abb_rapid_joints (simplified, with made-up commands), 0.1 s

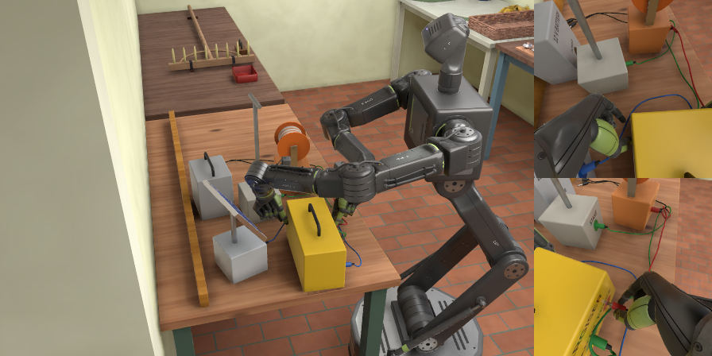R joints 72 -9 -98 98 -128 107 22, 367 123 877, 41 43 -80, 15 -90 -40, 2, tips 15 35 125, 16 57 125, 7 45 62, -10 44 55, -22 42 50. L joints 84 22 -95 53 113 -80 -26, 532 133 904, -51 18 -84, -39 82 42, 15, tips 12 -26 124, 15 -68 125, 6 -44 75, -10 -40 66, -21 -39 60. Torso joints 427. Base. Camera 578 1468 1891, 0 -85 -53, -100 2 -3
T_ROB_R: MoveAbsJ [72.4,-9.4,-98.2,98.5,-128.2,107.2,22.2], v10, fine, tool0;
T_ROB_R: g_MoveTo 1.7;
T_ROB_R: Set_thumb [15.4,34.5,124.5];
T_ROB_R: Set_index [15.9,57.2,125.5];
T_ROB_R: Set_middle [6.8,45.2,62.1];
T_ROB_R: Set_ring [-9.8,43.7,55.4];
T_ROB_R: Set_little [-22.0,41.8,50.4];
T_ROB_L: MoveAbsJ [84.4,22.1,-95.2,52.7,113.1,-79.8,-25.9], v10, fine, tool0;
T_ROB_L: g_MoveTo 15.0;
T_ROB_L: Set_thumb [11.8,-26.0,123.8];
T_ROB_L: Set_index [14.8,-68.2,125.1];
T_ROB_L: Set_middle [6.2,-43.8,74.6];
T_ROB_L: Set_ring [-10.0,-40.2,66.1];
T_ROB_L: Set_little [-20.8,-38.7,59.8];
Set_torso [426.8];
Set_base [0.0,0.0,0.0];

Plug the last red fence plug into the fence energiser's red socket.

T_ROB_R: MoveAbsJ [73.0,-9.1,-98.0,96.5,-128.4,105.8,20.4], v80, fine, tool0;
T_ROB_R: g_MoveTo 0.0;
T_ROB_R: Set_thumb [20.4,50.5,119.5];
T_ROB_R: Set_index [18.9,41.2,119.5];
T_ROB_R: Set_middle [6.8,45.2,63.1];
T_ROB_R: Set_ring [-9.9,43.5,55.7];
T_ROB_R: Set_little [-21.5,41.8,50.8];
T_ROB_L: MoveAbsJ [84.2,22.5,-95.2,53.9,113.0,-79.5,-25.2], v50, fine, tool0;
T_ROB_L: g_MoveTo 16.5;
T_ROB_L: Set_thumb [15.2,-24.0,124.3];
T_ROB_L: Set_index [14.6,-68.4,125.0];
T_ROB_L: Set_middle [6.1,-43.0,74.5];
T_ROB_L: Set_ring [-10.0,-40.2,66.8];
T_ROB_L: Set_little [-20.6,-39.3,59.2];
